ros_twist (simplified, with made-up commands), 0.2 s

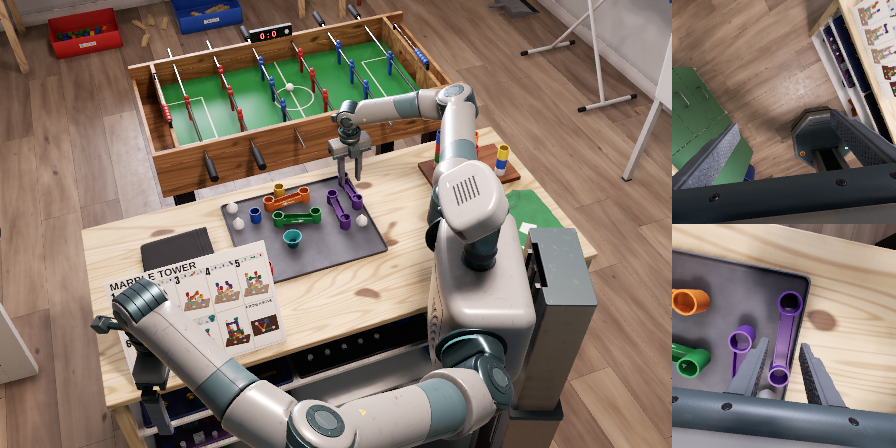R 321 -771 85, 0 0 -100, -92 -40 0, 43. L 628 272 501, 0 0 -100, 0 -100 0, 128. Base. Camera 295 916 1610, 3 -70 -72, -100 -3 -2

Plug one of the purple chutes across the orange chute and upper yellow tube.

right_twist: {linear: {x: 0.000, y: -0.003, z: -0.052}, angular: {x: 0.00, y: 0.00, z: 0.00}}
right_gripper: {position: 0.043}
left_twist: {linear: {x: 0.002, y: 0.000, z: -0.001}, angular: {x: 0.00, y: 0.00, z: 0.00}}
left_gripper: {position: 0.128}
cmd_vel: {linear: {x: 0.000, y: 0.000}, angular: {z: 0.00}}
